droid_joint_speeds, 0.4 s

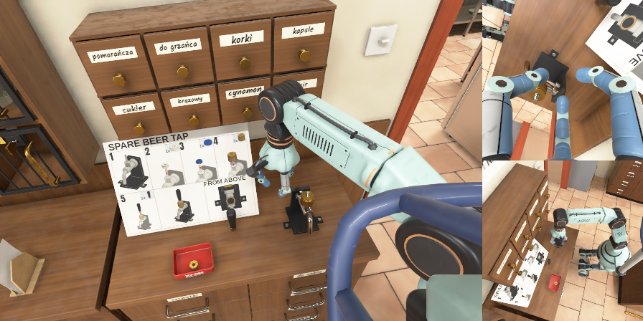R joints -17 13 63 -4 92 23, 492 128 194, 0 0 -100, 99 -12 0, 41, tips 0 -29 147, 25 14 147, -25 14 146. Torso joints 109. Base. Camera 66 345 746, 69 -20 -69, -33 -94 -6

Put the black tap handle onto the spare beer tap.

[-0.32, 0.43, -0.56, -0.07, 0.16, -1.52, 0.71, 0.000, 0.000, 0.000, 0.000, 0.000, 0.000, 0.000, 0.000, 0.000, 0.000, 0.000, 0.000, 0.000]
